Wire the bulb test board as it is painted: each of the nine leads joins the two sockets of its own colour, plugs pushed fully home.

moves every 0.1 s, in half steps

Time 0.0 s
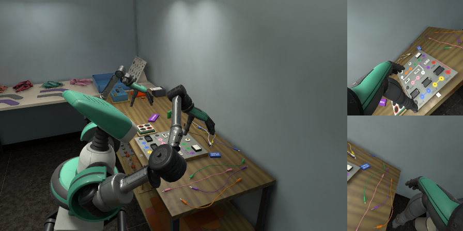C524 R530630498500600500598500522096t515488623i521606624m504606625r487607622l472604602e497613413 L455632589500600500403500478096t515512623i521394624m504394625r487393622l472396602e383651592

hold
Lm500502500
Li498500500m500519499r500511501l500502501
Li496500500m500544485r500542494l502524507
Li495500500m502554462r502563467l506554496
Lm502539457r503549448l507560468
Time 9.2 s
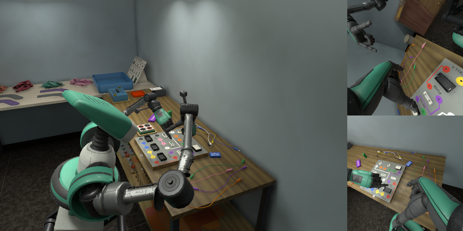C524 R507636510440570539578540548072t515488623i515606624m506544574r490540566l478539559e504629402 L494664561540591512469501595072t515512623i515394624m506457574r490460566l478461559e406669596

R449452502552498574500e507564458 L498500499
R460438490553502580500e502568454
R478424479551504586500e498570453
R498414466550508593500e490568450
R522410454548512599500e484570448
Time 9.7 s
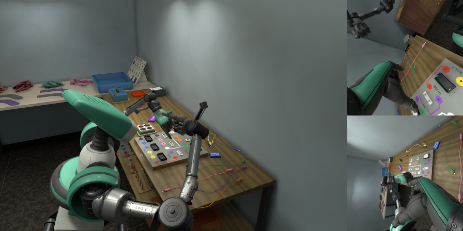C524 R499614506419483557538558572072t515488623i515606624m506544574r490540566l478539559e503646390 L494665561540591512469501595072t515512623i515394624m506457574r490460566l478461559e406669596

R545410444546516602500e478568449
R568414436543516610500e474562451
R585424437539516617500e474556455
R592438441535514624500e476546465
R584454455527510623500
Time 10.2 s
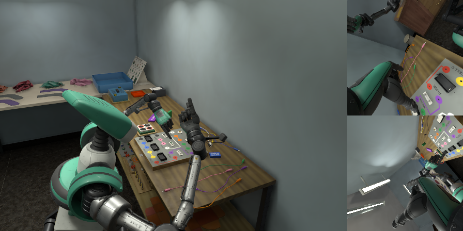C524 R520592491487412546494547588072t515488623i515606624m506544574r490540566l478539559e497660378 L494665561540591512469501595072t515512623i515394624m506457574r490460566l478461559e406669596

R566468472523502620500
R543482490520494613500
R523496502517490608500
R508512509512490604500
R501532508507490603500
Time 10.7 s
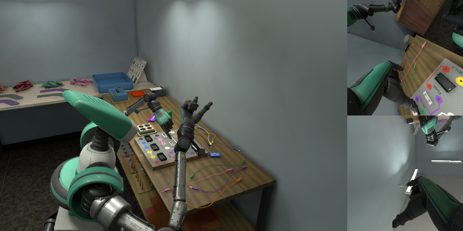C524 R532591490566435537459510591072t515488623i515606624m506544574r490540566l478539559e497663379 L494665561540591512469501595072t515512623i515394624m506457574r490460566l478461559e406669596

R503560500500496603500
R516592482490506600500
R535620456477516593500e478484463
R547636430469520582500
R549636409464520571500
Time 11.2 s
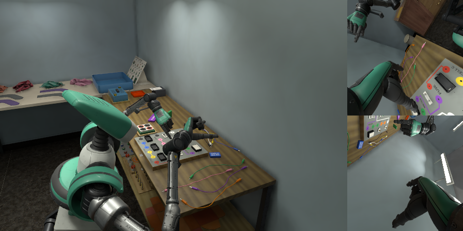C524 R540622479595509530470493595072t515488623i515606624m506544574r490540566l478539559e493661373 L494665561540591512469501595072t515512623i515394624m506457574r490460566l478461559e406669596

R541628396466520562500
R529614389469518557500e437476435
R514600388472514554500e436474442
R499586389477512550500e434476448
R485574396483510550500e435478453
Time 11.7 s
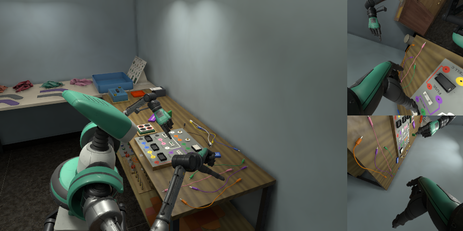C524 R544649453584553512483505598072t515488623i515606624m506544574r490540566l478539559e477655356 L494665561540591512469501595072t515512623i515394624m506457574r490460566l478461559e406669596

R478560403488508546500
R471546413492506541500
R465538424494504538500
R462528434498504533500
R463520442500504530500
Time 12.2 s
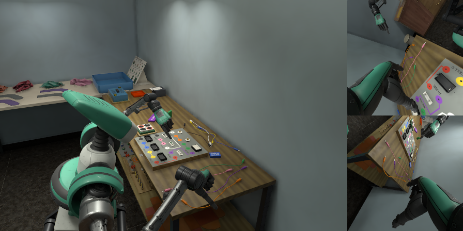C524 R535663429558581504486506599072t515488623i515606624m506544574r490540566l478539559e461650348 L494665561540591512469501595072t515512623i515394624m506457574r490460566l478461559e406669596

R466512452501502526500
R469508462503502522500
R474506468504502518500
R479504474502502514500
R483500482502500511500
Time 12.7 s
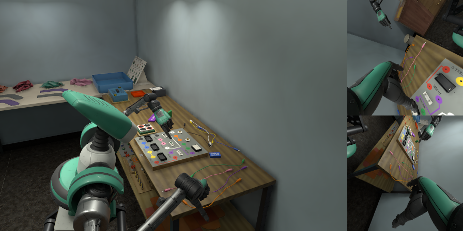C524 R527665421544590505487501599072t515488623i515606624m506544574r490540566l478539559e451647345 L494665561540591512469501595072t515512623i515394624m506457574r490460566l478461559e406669596

R488500489501500508500
R493500492
hold
hold
hold
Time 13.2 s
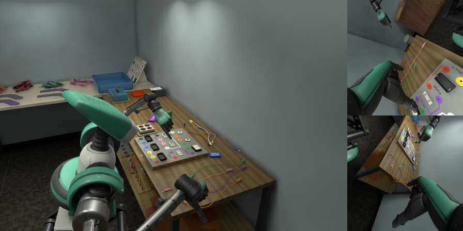C524 R526665419542591505487500599072t515488623i515606624m506544574r490540566l478539559e449646345 L494665561540591512469501595072t515512623i515394624m506457574r490460566l478461559e406669596

L509508492500498503500t500496501i500504501
L518518483499496504500t500490502i500509502
L525524476497492510500t500489501i500512501
L526526475495488514500t500489500i500513496e501444508
L528528479491482518500t500490495i500511491e528478503
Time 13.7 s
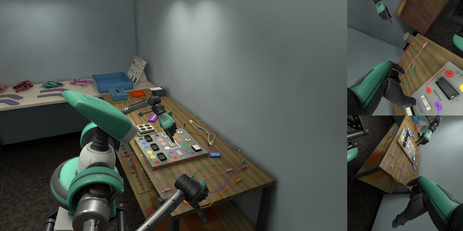C524 R526665419542591505487500599072t515488623i515606624m506544574r490540566l478539559e450646345 L499670556532594513462500593049t515498624i515412623m506457574r490460566l478461559e405659598

L532532477488480523500t500490489i500511484
L537536470486478525500t501488483i501511486
L538540466486476525500t500490487i501511492
L538536466486476525500t500489492i501510498
L537536468484476525500t501490498i501505500
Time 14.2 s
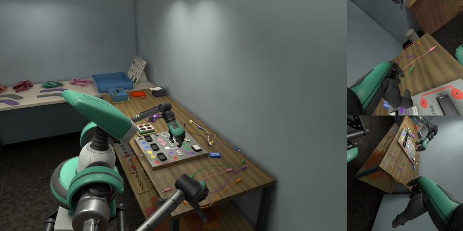C524 R526665419542591505487500599072t515488623i515606624m506544574r490540566l478539559e449646345 L507680548507600505445500583022t516480607i517430608m506457574r490460566l478461559e423669595

L537536468482476524500t501496499i501505500
L537538468483476522500
L537536468482476521500t500501500
L537538468480476520500t500498500
L536538469478476519500t500497500
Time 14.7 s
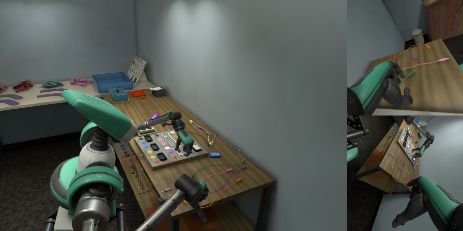C524 R526665419542591505487500599072t515488623i515606624m506544574r490540566l478539559e449646345 L516689539487598487428500570016t517476606i518433608m506457574r490460566l478461559e434677590

L534536468478476519500t500498500
L536538469478476519500t500498499i500503499m500500499r500500499
L537538468477476518500t501498500i499500500m500500501r499500500
L534544468478478516500t500498500i500502500m501500500r499500500
L532550471482482511500i500499500m500500501r500500501
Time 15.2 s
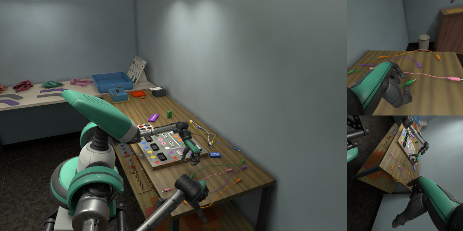C524 R526665419542591505487500599072t515488623i515606624m506544574r490540566l478539559e449646345 L525700529476590464416499554012t517473606i517434607m507457574r489460566l478461559e440683584

L524550478487488508500
L515546486i500499500
L506530495t500501500
L501514498
hold
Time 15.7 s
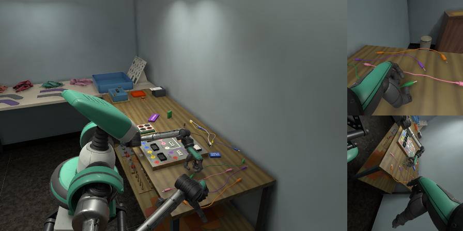C524 R526665419542591505487500599072t515488623i515606624m506544574r490540566l478539559e449646345 L528708527476588460414499551013t517473606i518433607m506457575r490460566l478461559e441688581

hold
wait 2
L499500502
L496500505
hold
hold
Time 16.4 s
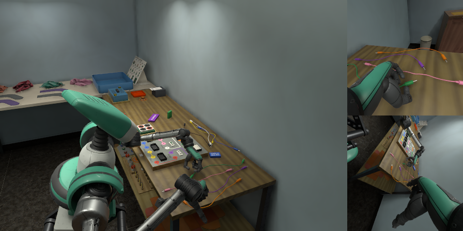C524 R526665419542591505487500599072t515488623i515606624m506544574r490540566l478539559e449646345 L527708527476588460414500551013t517473606i518433607m506457575r490460566l478461559e440688582

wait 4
L502510497
L504520491
L504528488500502500500
L506528489
L502526494498502499500
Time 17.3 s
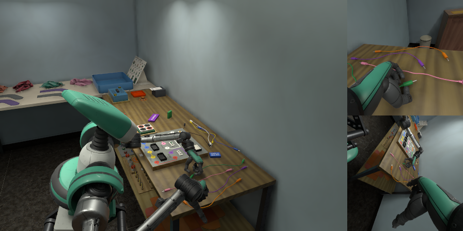C524 R526665419542591505487500599072t515488623i515606624m506544574r490540566l478539559e449646345 L528713525475588460415500552013t517473606i518433607m506457575r490460566l478461559e441690580

L501522498
L500518500
L500514500
L498508499
hold
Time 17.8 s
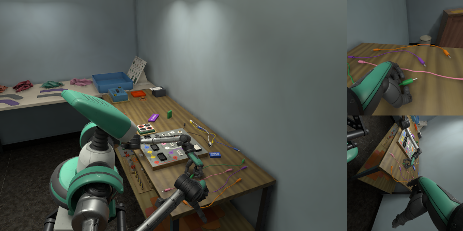C524 R526665419542591505487500599072t515488623i515606624m506544574r490540566l478539559e449646345 L529716525476588460415501552013t517473606i518433607m506457575r490460566l478461559e440691579

R502500501 Lt500500501
hold
Lt500498501i500502501
Lt500495501i500504501
hold
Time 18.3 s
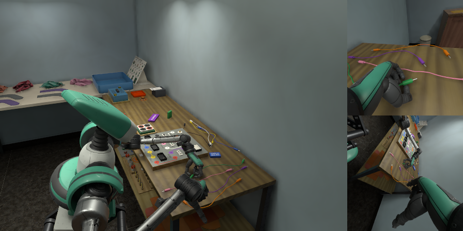C524 R526665419542591505487500599072t515488623i515606624m506544574r490540566l478539559e449646345 L529716525476588460415501552010t518471606i518435608m506457575r490460566l478461559e440691579

L498508499i500505500
Li500505500
Lt499498500i500505500
Lt499498500i500504500
Lt499497500i500504500
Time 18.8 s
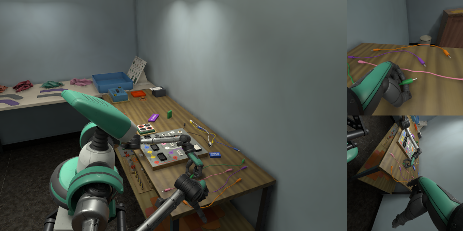C524 R526665419542591505487500599072t515488623i515606624m506544574r490540566l478539559e449646345 L529716525476588460415501552003t518467606i518442607m506457575r490460566l478461559e440691579

Lt499497500i500504500
Lt499498499i500502499m500500499r500500499
Lt500491495i501508495m500500497r500500497l501499498
Lt501485491i503514491m500500497
Lt501483491i503515491m500500497r500500497l501499497
Lt502483491i504516491m500500497r500500497
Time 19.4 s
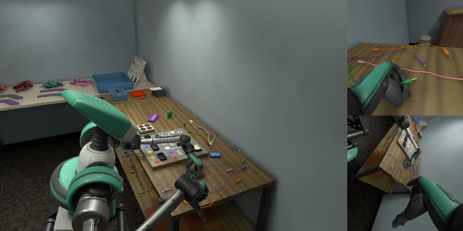C524 R526665419542591505487500599072t515488623i515606624m506544574r490540566l478539559e449646345 L529716525476588460415501552000t518465605i519443606m506457571r490460563l479460557e440691579

Li503516491m500500497r500500497l500500498
Lm500500497r500500497l500500498
Lm500500497r500500497l500500498
hold
Lm500500497r500499497l500499498
hold
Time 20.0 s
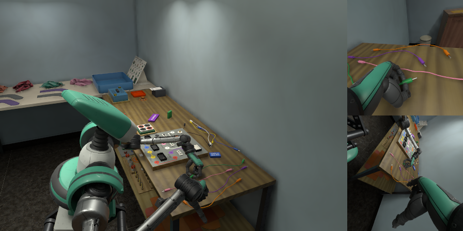C524 R526665419542591505487500599072t515488623i515606624m506544574r490540566l478539559e449646345 L529716525476588459415501552000t518464605i519444607m506457566r490460558l478460553e440691579

hold
Lm500499498r500499499l500499499
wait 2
Rt500505501i500496501 L497490500r499499499l500500499e502490507
Rt500510502i500490502 L498470499
Rt500512501i500488501 L500440500498500496500t502485492i503515491m500499500r500499499
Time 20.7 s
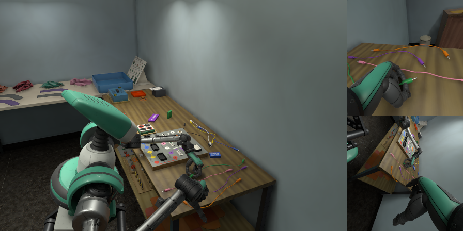C524 R526665419542591505487500599064t515493624i515600625m506544574r490540566l478539559e450646345 L528714525476588460415500552000t518464605i519444607m506456563r490458556l478458551e441690580

Rt500511499i500487495 L502420501494498488500t501489495i502511494m500499499r500499499
Rt500510494i500489491 L502414501488498479500t500493497i501507496
Rt500511488i501489484 L503418500482498471500
Rt501511484i501489487 L506424499480498467500t501492496i502508496
Rt501510488i500497493 L507428500480496467500t501490495i502510494
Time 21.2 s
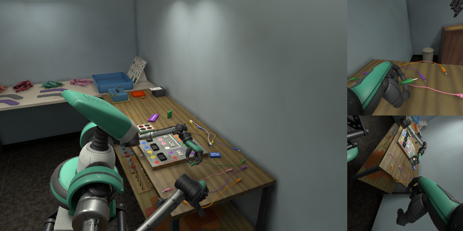C524 R526665419542591505487500599033t516513613i516578610m506544574r490540566l478539559e449646345 L530694525494586449416523549001t518465606i519444607m506455562r490457555l478458550e438688583

Rt500505494i500497498 L506426499481496466500
Rt500503498 L506426499481496466500
Rt500500499i501496499 L507426500481498466500t501493497i501507496
Rt500503499i501494499m500500498r500500498l501501499 L507428500481498466500t502492496i502508495
Rt500501500i500499500m501500500r500501500l501500500 L508428499479498464500t501493497i501507496
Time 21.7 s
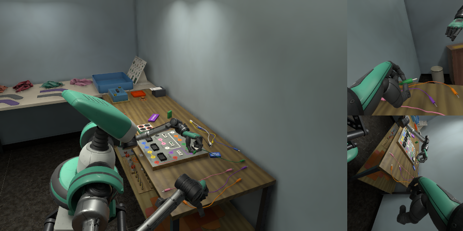C524 R526665419542591505487500599026t516518607i517574607m506544574r490540566l478539559e449646345 L533676524518576437425552541001t518465606i519444607m506455562r490457555l478458550e434691582

Ri499502500m500500501r500500501 L507428498481496466500t501492496i501508495m500500501e498520489
Rm500500501r500500501l500500501 L506426499481496466500t501493496i501507496e504518485
Ri500501500 L506426499481496466500e510522480
L507426500481498466500e516524472
L506432499482498467500e520524470
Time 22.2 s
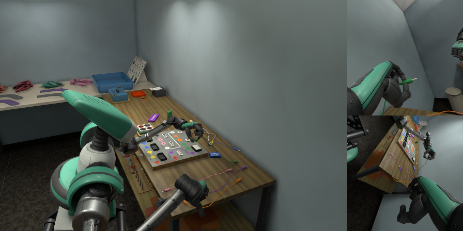C524 R526665419542591505487500599025t516519607i516574607m506544574r490540566l479539560e450646345 L535654524542553426447580527001t518465606i519444607m506455563r490457555l478458550e436697578

L506436499486498469500
L503448500486498475500t501492496i502508495
L503460500490498480500t501493497i501507496
L500470500494498485500
L500472500496498489500
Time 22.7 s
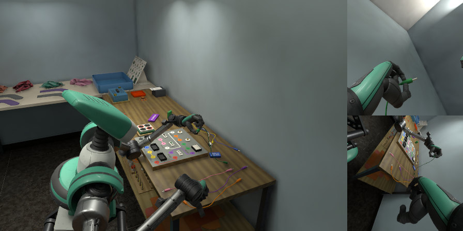C524 R526665419542591505487500599025t516519607i516574607m506544574r490540566l479539560e450646345 L537641524553535423464592517001t518465606i519444607m506455563r490457555l478458550e440700572

L500472500496498492500
L500472500496500495500
R500498503 L498472499496500495500
R500498517 L500472500
R501498536501500498500 L500472500
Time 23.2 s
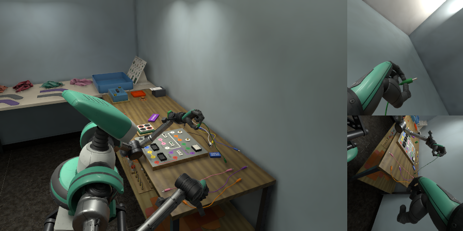C524 R526665421542591505487500599025t516519607i516574607m506544574r490540566l479539560e451646345 L537634524555530422469594514001t518465606i519444607m506455563r490457555l478458550e443699571

R503498560502500494500 L500472500
R503496580501498488500 L500472500
R501496598502498484500 L500472500
R504494608503498480500 L499472502
R503494612504496478500e584524541 L499472502
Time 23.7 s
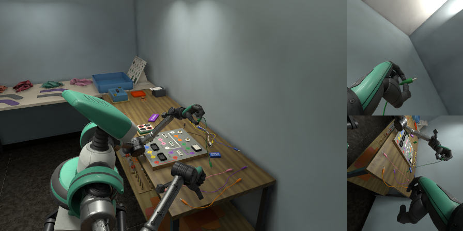C524 R527664442551586507486501599025t516519607i516574607m506544574r490540566l479539560e466652350 L537627524555530422469594515001t518465606i519444607m506455563r490457555l478458550e446695573

R503494612504496478500e586520549 L500470500
R503494612505496476500e584518558 L500472500
R503494612505496476500e582518567 L499470502
R503494612504496478500e581514576 L499472502
R503494612504498478500 L500468500
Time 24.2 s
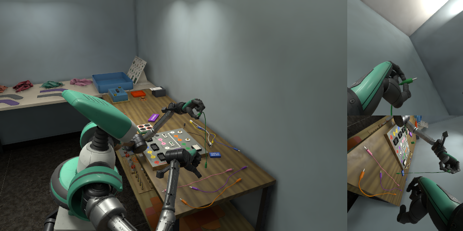C524 R529662471566574512482500598025t516519607i516574607m506544574r490540566l479539560e488657366 L537619524555530422469594515001t518465606i519444607m506455563r490457555l478458550e449690574

R503496612504498478500 L500462500
R503496612505496476500 L499448502
R504496611505496476500 L497426500e524448515
R504496611505498476500 L498408499
R504496611505498476500 L501392496t501492496i502508495
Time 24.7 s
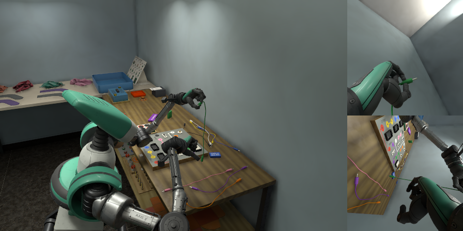C524 R530660500579560516480500598025t516519607i516574607m506544574r490540566l479539560e504659391 L537604524555530422469594515001t518465606i519444607m506455563r490457555l478458550e455679577

R504496611506496479500e528498596 L502390491t501490495i502510494
R506498602503496482500e520496590 L500396493498498499500t501488494i502511493
R506498592504498485500e513496580 L500408497t502486493i503513492
R504498571 L497426500t502484492i502515490
R503498550501500496500 L497448500t503482490i501516488
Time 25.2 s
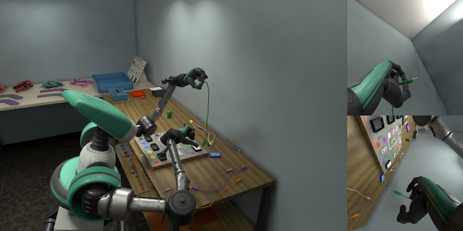C524 R531659525586548519478500598025t516519607i516574607m506544574r490540566l479539560e508658413 L537579523555530422469594515000t518465606i519444607m506455563r490457555l478458550e464661575

R502500524500500497500 L499474494t503483490i504516489
L503490490t502487493i503512492m500500499
L503498490t501492496i502508495l500499500
Lt501493497i502507496
Li501507496l501500500
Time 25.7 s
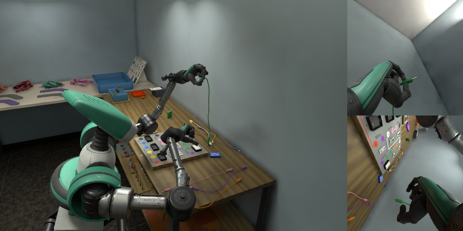C524 R531659528586547519478500598025t516519607i516574607m506544574r490540566l479539560e508658416 L538576521555530422469594514001t519465606i520444607m506455562r490457555l477458550e465658574

L499500502t501493497
hold
hold
hold
hold
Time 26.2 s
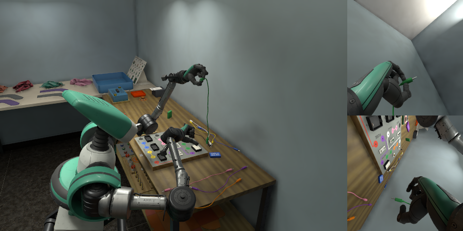C524 R531659528586547519478500598025t516519607i516574607m506544574r490540566l479539560e508658416 L538576521555530422469594514001t519465606i519444607m506455562r490457555l478458550e465658574

hold
hold
hold
hold
hold
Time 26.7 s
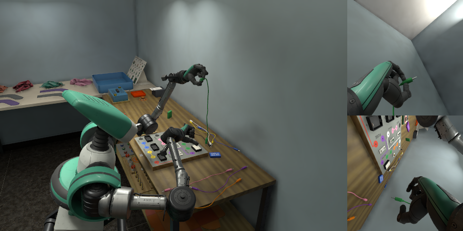C524 R531659528586547519478500598025t516519607i516574607m506544574r490540566l479539560e508658416 L538576521555530422469594514001t519465606i519444607m506455562r490457555l478458550e465658574

hold
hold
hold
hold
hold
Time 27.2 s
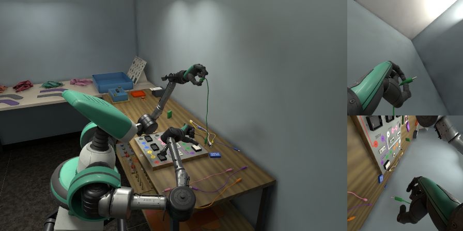C524 R531659528586547519478500598025t516519607i516574607m506544574r490540566l479539560e508658416 L538576521555530422469594514001t519465606i519444607m506455562r490457555l478458550e465658574

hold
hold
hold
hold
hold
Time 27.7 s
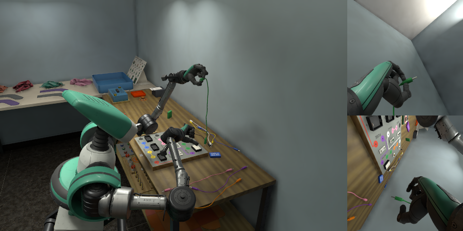C524 R531659528586547519478500598025t516519607i516574607m506544574r490540566l479539560e508658416 L538576521555530422469594514001t519465606i519444607m506455562r490457555l478458550e465658574

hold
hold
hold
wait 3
R511504506t500504500i500495501
R522508514500500503500
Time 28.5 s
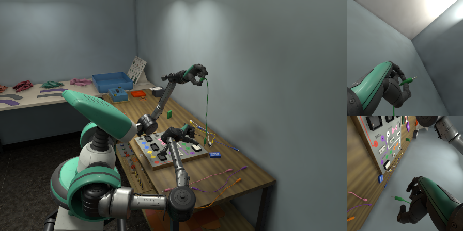C524 R532659528586547519478500598023t516520607i516573608m506544574r490540566l479539560e508658416 L538576521555530422469594514001t519465606i519444607m506455562r490457555l478458550e465658574

R532512521498500509500i501495500
R536514522497500518500i501496500
R543514522496500519500t501503500
R546510522497498518500t501503500
R541506516t501501499i500499499
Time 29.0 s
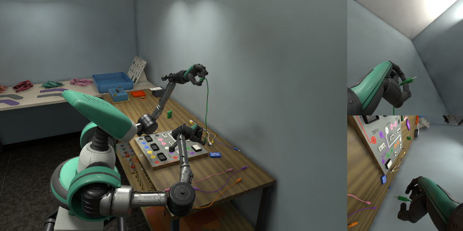C524 R542663534579558518478500598015t517525607i518567608m506544574r490540566l479539560e508657422 L538576521555530422469594514001t519465606i519444607m506455562r490457555l478458550e465658574

R533502510500500503500t500501499i500497499m500500499r500500499l500500499
R518500503t500501500i499500500m499500500r499500500l500500499
R506498502t500501500i500499500m499500500
Rt500501500i500501500m500500501l500500501
hold
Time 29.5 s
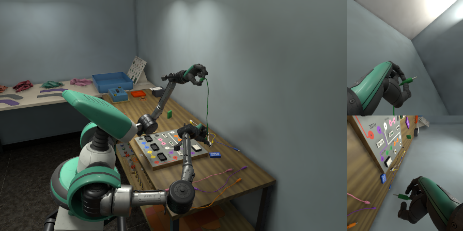C524 R547663535579559518478500598013t517527606i518566608m506543574r489540566l478539559e508657424 L538576521555530422469594514001t519465606i519444607m506455562r490457555l478458550e465658574

Rr501500500
Rt500502500i500498500
Rt500505500i500495500
hold
Ri500495500
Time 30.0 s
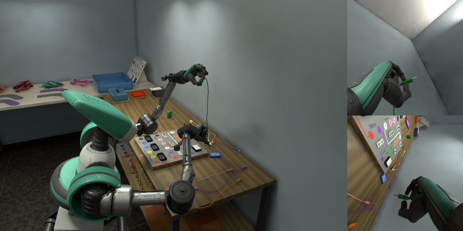C524 R546663535579559518478500598007t517531606i518563608m506543574r490540566l478539560e508657424 L538576521555530422469594514001t519465606i519444607m506455562r490457555l478458550e465658574

Rt500502500i500495500
Ri500495500
Rt500502500i500495500
Rt500503500i501495500
Rt500503500i501495499
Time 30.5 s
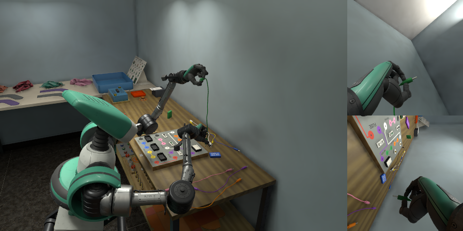C524 R546663535579559518478500598001t517534606i518557608m506543574r490540566l478539560e508657424 L538576521555530422469594514001t519465606i519444607m506455562r490457555l478458550e465658574

Rt501502499i501497498m500500499l500500499
Rt501509494i502490493m500500497r500500498l500500498
Rt502516490i503485489r500500497l501500497
Rt502519488i503483487m500500497
Rt502520488i503481487m500500497r500500497l501501497
